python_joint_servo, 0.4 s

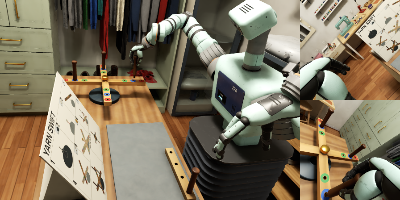R joints 136 105 -117 135 107 -108 134, 407 -377 200, 0 1 -100, 67 -74 -1, 12, tips 12 27 104, 20 50 105, 5 51 105. L joints 72 125 -33 107 143 -92 44, 381 431 371, 0 0 -100, -100 0 0, 81, tips 13 10 103, 18 -89 104, 3 -90 105. Torso joints 220. Base. Camera 647 684 626, -27 -83 -50, -96 24 13
right.servo_j([2.367, 1.839, -2.045, 2.350, 1.868, -1.880, 2.338])
right.gripper.move(0.012)
right.move_thumb(0.012, 0.027, 0.104)
right.move_index(0.020, 0.050, 0.105)
right.move_middle(0.005, 0.051, 0.105)
left.servo_j([1.250, 2.188, -0.581, 1.871, 2.503, -1.605, 0.772])
left.gripper.move(0.081)
left.move_thumb(0.013, 0.010, 0.103)
left.move_index(0.018, -0.089, 0.104)
left.move_middle(0.003, -0.090, 0.105)
torso.move(0.220)
base.move(0.000, 0.000, 0.000)

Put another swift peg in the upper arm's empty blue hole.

right.servo_j([2.359, 1.847, -2.046, 2.340, 1.859, -1.890, 2.346])
right.gripper.move(0.000)
right.move_thumb(0.013, 0.032, 0.103)
right.move_index(0.020, 0.048, 0.104)
right.move_middle(0.005, 0.048, 0.103)
